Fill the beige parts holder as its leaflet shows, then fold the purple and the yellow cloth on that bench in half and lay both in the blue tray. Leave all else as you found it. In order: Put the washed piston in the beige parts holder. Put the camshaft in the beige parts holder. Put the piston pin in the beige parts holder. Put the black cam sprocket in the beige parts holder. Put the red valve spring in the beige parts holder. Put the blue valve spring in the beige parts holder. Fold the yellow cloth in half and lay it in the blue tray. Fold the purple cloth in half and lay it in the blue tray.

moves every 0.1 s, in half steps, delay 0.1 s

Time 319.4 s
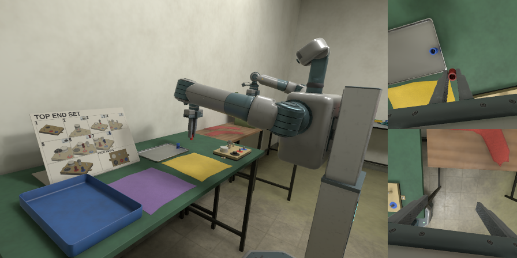C513 R614555670500600500567500574128e688507633 L508589584499600500568500574020e493512500

L639486485
L639486485
L638486487
L638486487e536480542
L638486487e541480546
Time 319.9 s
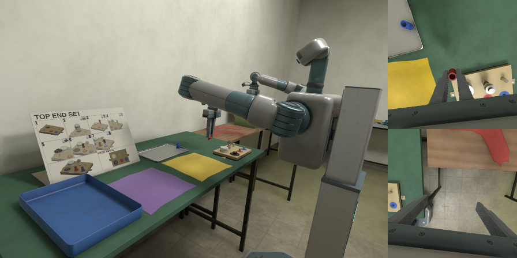C513 R614555670500600500567500574128e688507633 L537586582499600500568500574020e498508506

L639486485e545478548
L637486485
L637486485
L634490486
L625506487
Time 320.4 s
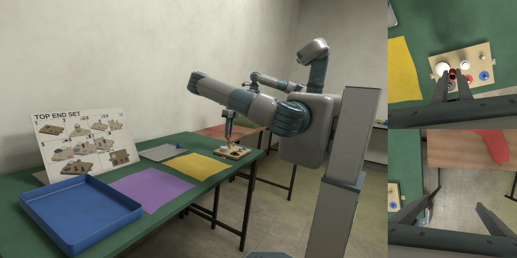C513 R614555670500600500567500574128e688507633 L565584579500600500567500574020e509504517

L608526489
L573548492
L540558495
L515546495
hold
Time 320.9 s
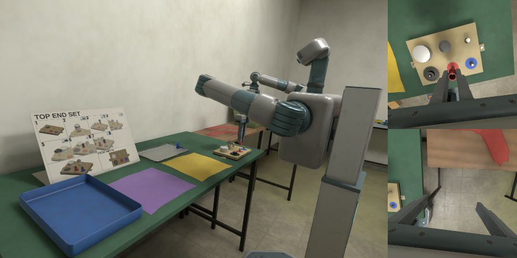C513 R614555670500600500567500574128e688507633 L579592578500600500568500574020e516508524

L501508496
hold
hold
hold
L499500497
L499504497
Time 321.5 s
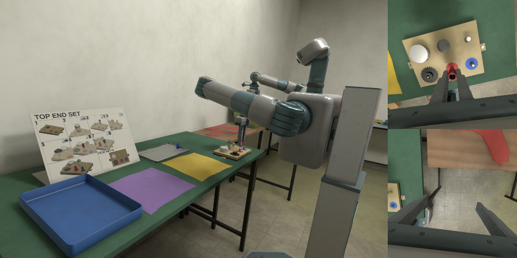C513 R614555670500600500567500574128e688507633 L580594578500600500568500574020e516509525

L499508497
L499510497
L501512498
L501512498
L501512498
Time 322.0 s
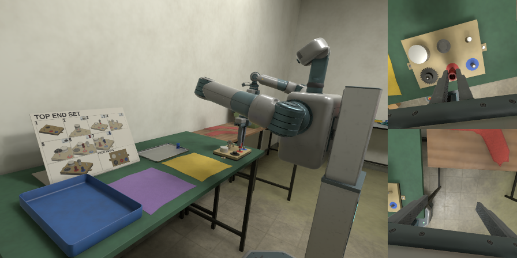C513 R614555670500600500567500574128e688507633 L580596578500600500568500574020e516510525

L499510497
L499512497
L499512497
L501512498
L501512496
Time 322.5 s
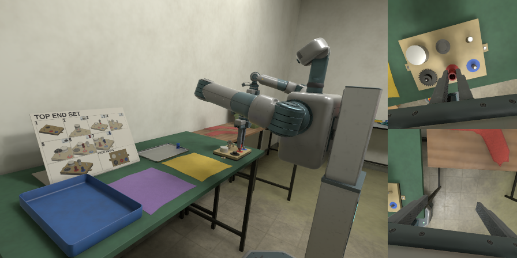C513 R614555670500600500567500574128e688507633 L579599578500600500568500574020e516512525

L501512496e503504503
L501512496
L501508498502500501518
hold
hold
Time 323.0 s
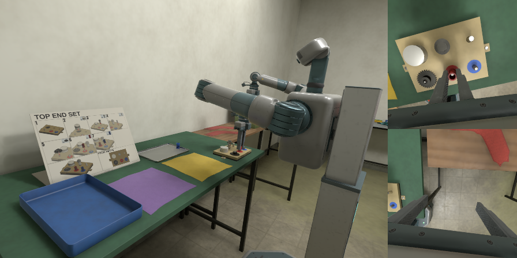C513 R614555670500600500567500574128e688507633 L580601578500600500567500574038e516513526

hold
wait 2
L499462497
L494424498
L468400499
L438406501
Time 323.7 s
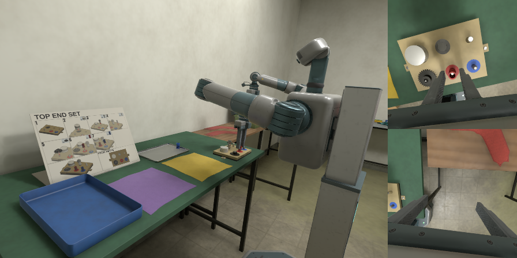C513 R614555670500600500567500574128e688507633 L579595578500600500568500574038e515507524

L401442503
L375476507500500500503
L362502506
L355510508
L356512506e450518448
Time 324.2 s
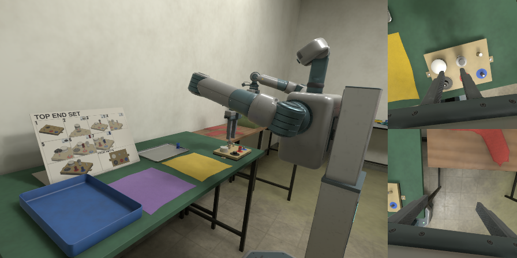C513 R614555670500600500567500574128e688507633 L557586580500600500568500574041e504507512

L356512506
L356514506
L355514508500500500503
L355514508
L353512507
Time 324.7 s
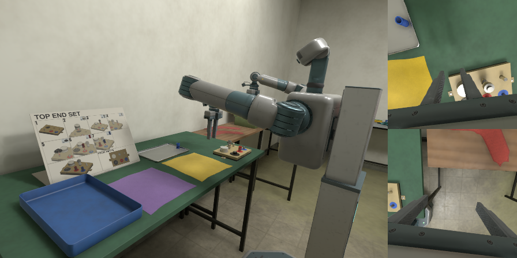C513 R614555670500600500567500574128e688507633 L528589582501600500568500574044e495511503

L355512508
L355512508
L355514508
L358514507
L379522506
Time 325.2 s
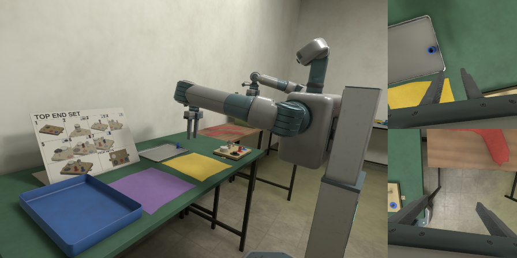C513 R614555670500600500567500574128e689507633 L498592584501600500568499574044e492517499

L405528505
L444524502
L473514499
hold
L499498497
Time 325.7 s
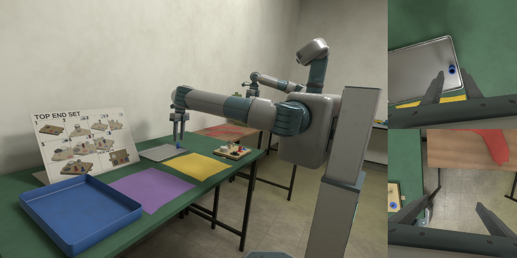C513 R614555670500600500567500574128e689507633 L482597585501600500568500574044e492520500

hold
hold
L501516498
L503534499
L503550497
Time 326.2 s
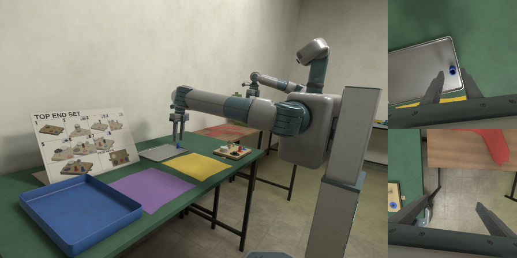C513 R614555670500600500567500574128e689507633 L482599585500600500568500574044e492522501

L501550496
L501536496
hold
hold
L501500496500500500466
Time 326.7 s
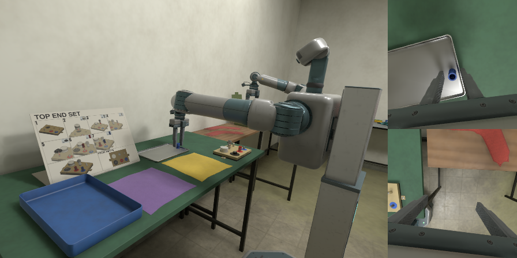C513 R614555670500600500567500574128e689507633 L483606585500600500568500574044e492526501

hold
hold
hold
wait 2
L511464498e504478506
L528434499e505458504
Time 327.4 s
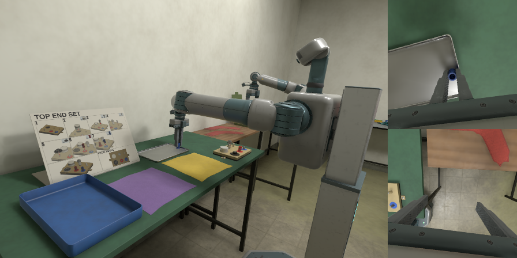C513 R614555670500600500567500574128e689507633 L483605585500600500568500574019e492525501

L565418502
L599432501
L626452502
L637464504
L640470505
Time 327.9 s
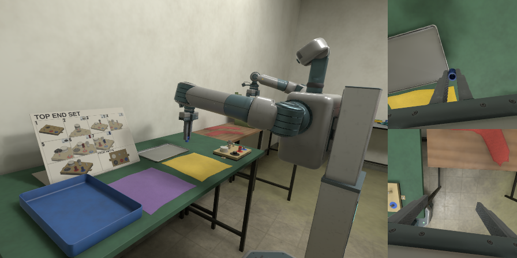C513 R614555670500600500567500574128e689507633 L502593586499600500568500574019e494515501

L643472504
L643472504
L641472503
L641472503e543474547
L641472503
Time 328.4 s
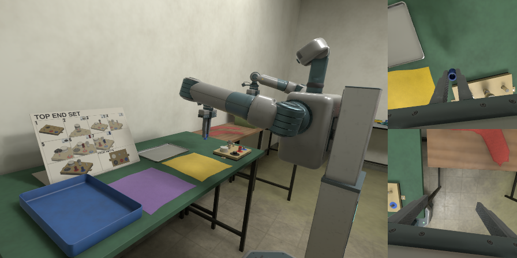C513 R614555670500600500567500574128e688507633 L531587588500600500568500574019e500510509

L641472503
L641472503
L641474503
L641472503
L643472504
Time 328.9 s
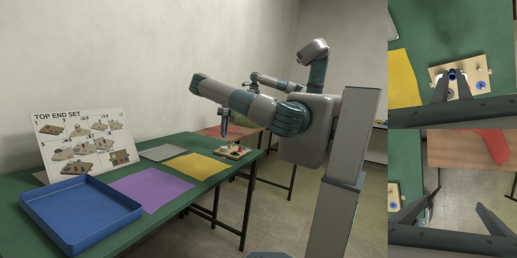C513 R614555670500600500567500574128e688507633 L559582589500600500568500574019e511505520

L641474503
L637486504
L624502504e577494553
L591532500
L555560500
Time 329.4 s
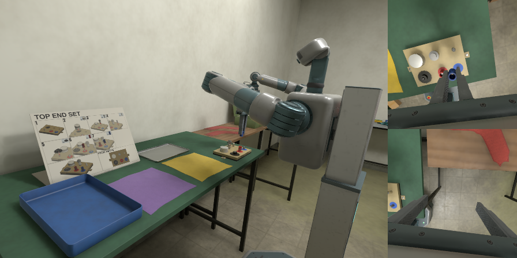C513 R614555670500600500567500574128e688507633 L586581591500600500568501574019e527502531

L524574498
L507574498
L501550496
L501526496
hold
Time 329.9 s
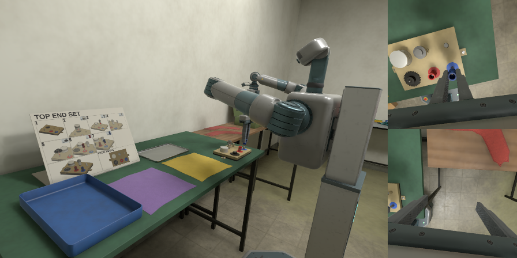C513 R614555670500600500567500574128e688507633 L589593591500600500568500574019e528509533

hold
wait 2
L501500498
L501504498
L501508498
L501512498
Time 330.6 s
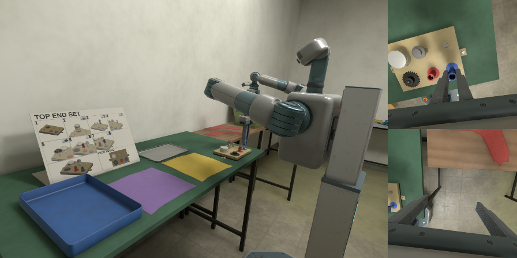C513 R614555670500600500567500574128e688507633 L589594591500600500568500574019e528510533

L499512497
L499512497
L499510496
L501510496
L501512496
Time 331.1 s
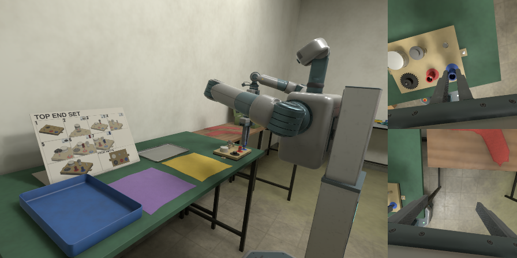C513 R614555670500600500567500574128e688507633 L589597591500600500568500574019e528512534

L501512498
L499512497
L499512497
L501512496
L501512496
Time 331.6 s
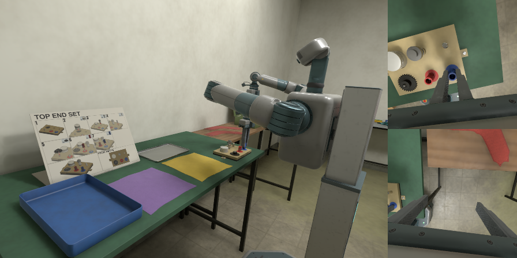C513 R614555670500600500567500574128e688507633 L589600591500600500568500574019e528513534

L501508498502500501519
L501504498
hold
hold
hold
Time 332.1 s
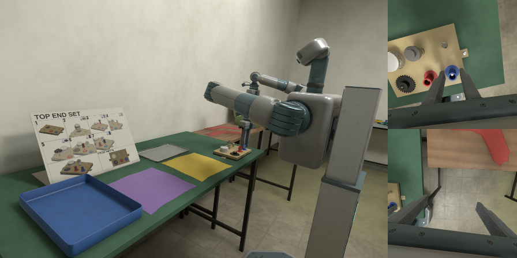C513 R614555670500600500567500574128e688507633 L589601591500600500568500574038e528514534

hold
R472508471500500500494 L498464495
R443518446500500500486e468494506 L492434487
R414526419e452492509 L476420460
R402530406502500501492e439490510 L457432430500502500503
R393532401 L440456405
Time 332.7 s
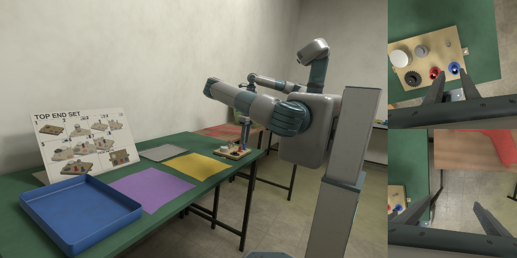C513 R603559660500600500567500574106e682506634 L586591586500600501568500574038e524507530

R392534398500502500492 L432476391498502499505
R393534401 L430490386e414480421
R395536401499502502492 L431496384498502499500
R395536401e406496503 L429496384
R396536399499500502493 L430496386498502499503
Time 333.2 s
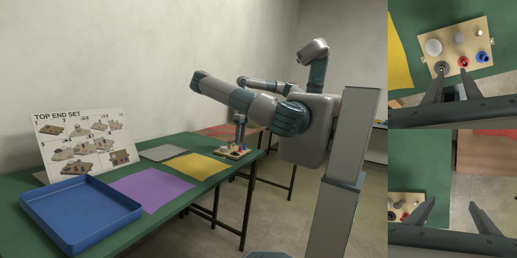C513 R581567641500600501568499573090e666505636 L572588564500600501569499572043e506502513

R393534401 L437496397
R391534400499500502492 L448498412
R393536401 L468498442
R393536401499502502492e378508480 L483498469
R395536401e376506473
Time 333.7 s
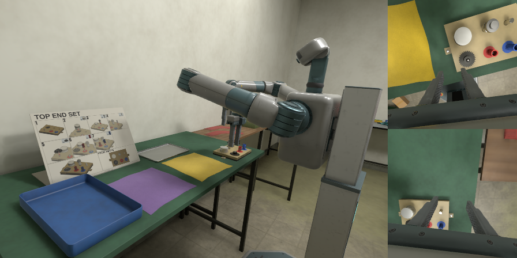C513 R559575621500600501568500573067e643506634 L562588548501600501569499572046e495501499

R393534401500502500492e374506466 L499498496499500502500
R393534401e374510460
R394534399499500502492e376518456 L501498498
R393536401499500502500e376518448
R397534402499500502495
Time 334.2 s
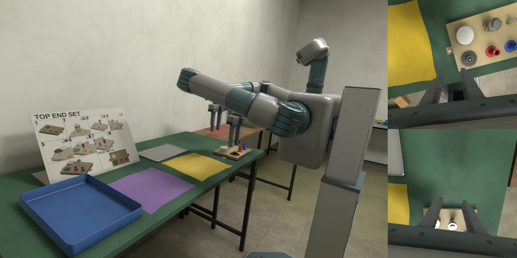C513 R537582601500600500569500572051e617507626 L562588548500600500569500572046e495501500

R404532411
R421526423
R448516450
R474508472
hold
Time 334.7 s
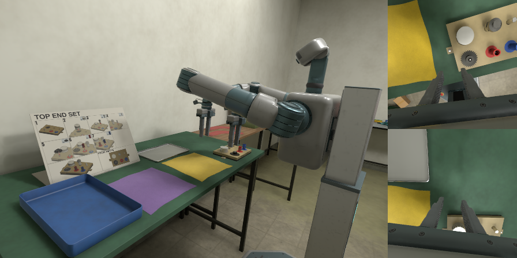C513 R522587587500600500569500572046e601510617 L562588548500600500569500572046e496501500

hold
hold
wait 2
R502498501
hold
R504498501 L500500500
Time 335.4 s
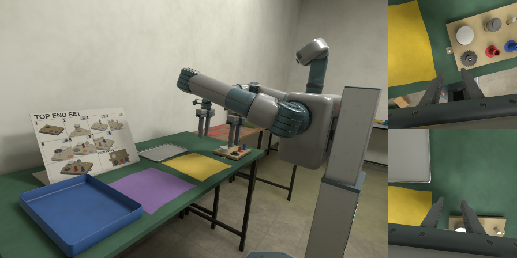C513 R521587587500600500569500572046e601511617 L562588548500600500569500572046e496501500

hold
hold
hold
hold
B499504501
B498515505
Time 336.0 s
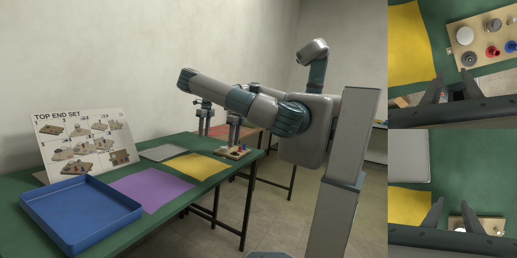C513 R522588587500600500569500572046e601511617 L562588548500600500569500572046e495501499

L501498496 B495530510
B492544515
B490554518
B489559520
B490557519
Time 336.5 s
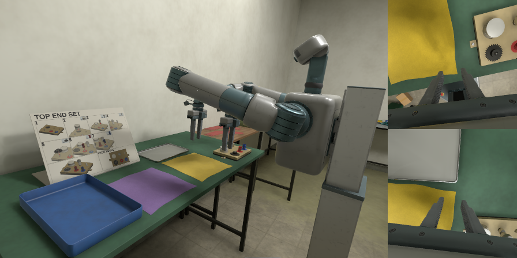C513 R503587561500600500565500576046e581510595 L546588524500600500565500576046e482501472

B491549517
B494536513
R504500506 B496521508
hold
hold
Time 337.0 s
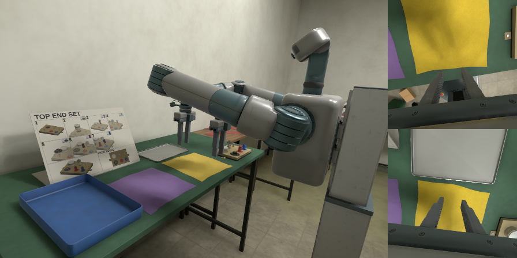C513 R491587541500600501562499578046e568511579 L535588506500600501562499578046e474501452

hold
hold
hold
hold
hold
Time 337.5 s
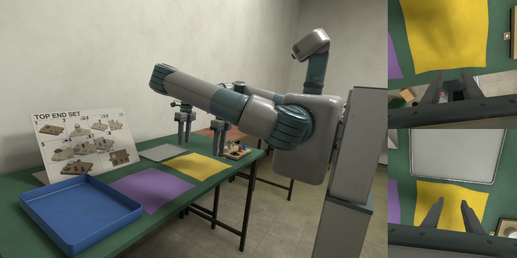C513 R492587542500600500562500578046e568511579 L535588507500600500562500578046e474501452

hold
hold
hold
hold
R499518502500502500500 L497518497500502500500
R496538505500504500500 L494538498500504500500
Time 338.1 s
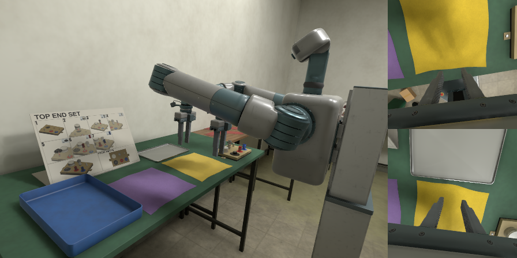C513 R492588542500600500562500578046e568511579 L536588507500600500562500578046e474502453

R493558508500506500500 L491556497500506500500
R492564510500506500500 L488562498500506500500
R492562510500506500500 L488560498
R495554509 L491552497500504500500
R496536505500504500500 L495536496
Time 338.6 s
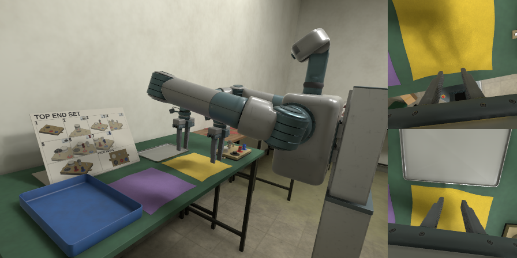C513 R490599544500600500565500576046e566518579 L533599507500600500565500576046e472511453

hold
R500504500
hold
hold
R504516501 L504516501
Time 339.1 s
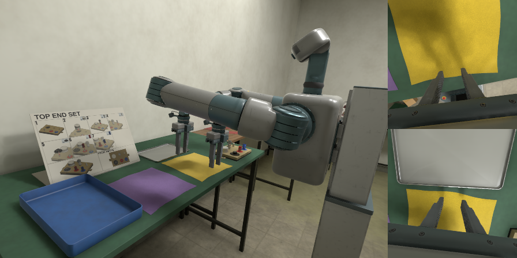C513 R490603545500600500566500575046e566520579 L533603507500600500566500575046e472512453

R503534503502500501500 L505532504
R505544504 L505544504e500530511
R503540503 L504540501e501524509
R503526499 L502526501
R501514498500500500495 L503514497502502501495
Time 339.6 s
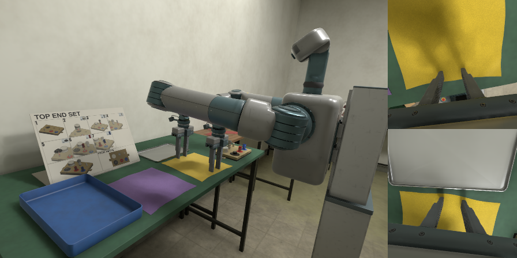C513 R490610545500600500566500575046e566524579 L533610507500600500566500575046e472517455

R501504496 L501502498
R501504496500500500490 L499502497500500500490
R499504496500500500490 L499502496500500500490
R499504496500500500490 L499502497500500500490
R499504496500498500490 L498502495500500500490
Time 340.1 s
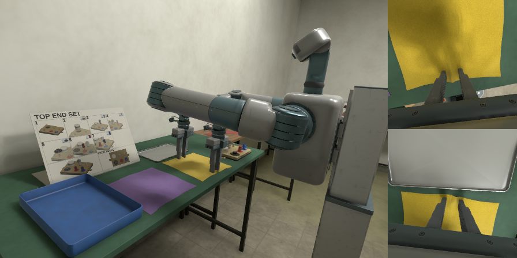C513 R490610545500600500566500575022e566524579 L533610507500600500566500575022e472517454

R499504496500498500490 L498502495500500500490
R499504496500500500490 L498502495500500500490
R499504496500500500494 L498502495500500500494
R499504496500500500494 L499502496500500500494
hold
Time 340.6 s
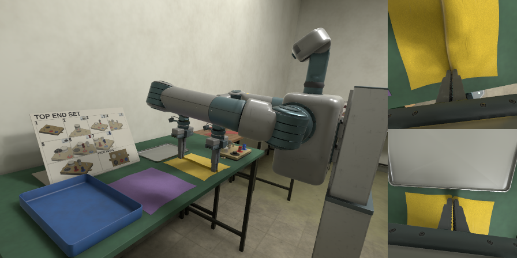C513 R489610545499600501566500575004e565524579 L533610507500600500566500575003e471517454

hold
L499502497
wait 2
R499474496 L499472497
R499442496 L499442497
R499406496500500500495 L501406498499500502495
R503384497 L503388497
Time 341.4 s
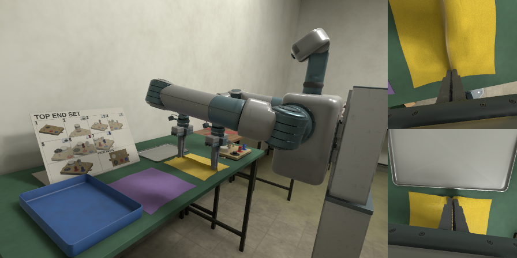C513 R489603544500600501566500575002e566520579 L532603506500600500566500575003e471512452

R505374498e505430493 L505376498e505420479
R503370499e505428491 L503372497500500500500e509418474
R503370499e506428489 L501370496500502500500e511418470
R508372496498504499500 L503372491500504500500e509424467
R526392492498514499500 L507394473498514499500e504442465
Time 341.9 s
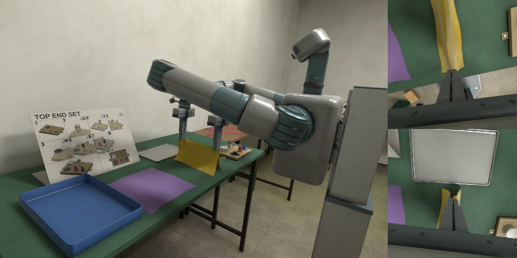C513 R489577544499600500566500575002e568505578 L532577506499600501566500575002e473495447

R542420489500522500500 L512422460498522499500e498460463
R538454490500520500500 L511456462498520499500
R524478493
hold
hold
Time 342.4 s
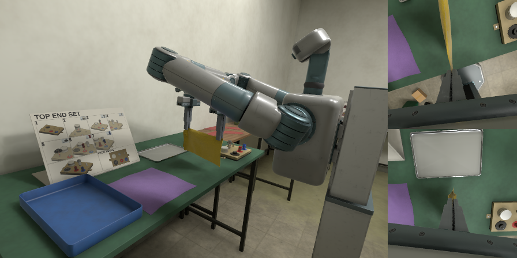C513 R495567543499600500574500568002e572499579 L534567500500600500574500568002e474489442

hold
hold
hold
hold
hold
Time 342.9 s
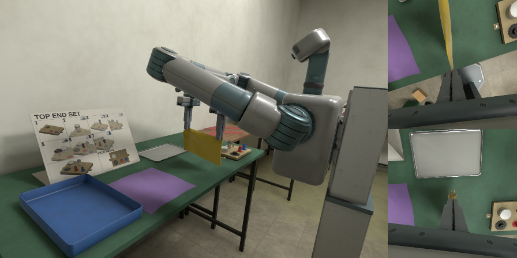C513 R495567543500600500574500568002e572499579 L534567500500600500574500568002e474489443

L503498499
hold
L503498497
hold
hold
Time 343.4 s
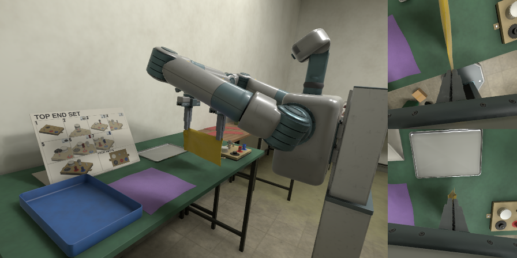C513 R495567543500600500574500568002e572499579 L534567500500600500574500568002e474489443

hold
B500501500
B502506502
B504515505
B507526509
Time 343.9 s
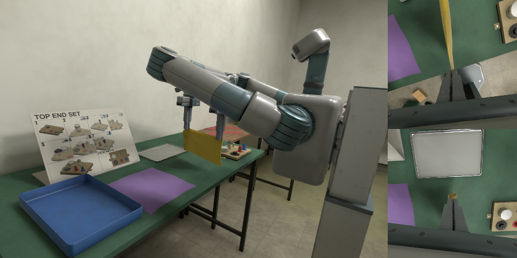C513 R493567541499600499573501568002e569499577 L532567499499600499573501568002e472489440

B510537512
R496500492503500499500 B512547515
R498500495 B514554517
B516560519
B517564521
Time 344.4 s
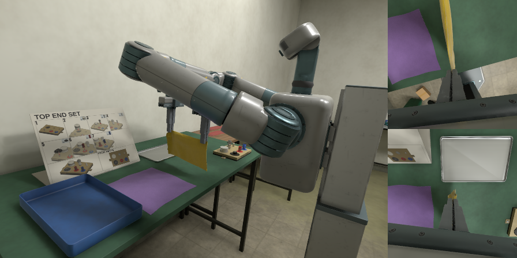C513 R467567518500600500569500572002e542499558 L509567478500600500569500572002e452489416

B517568522
B517569523
B517568522
B517566522
B516562520
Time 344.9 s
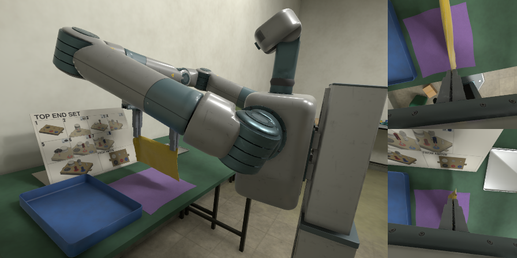C513 R434567482500600500564500577002e505499529 L478567446500600500564500577002e427489380

B515556519
B513549516
B510540513
B508531510
B505520507
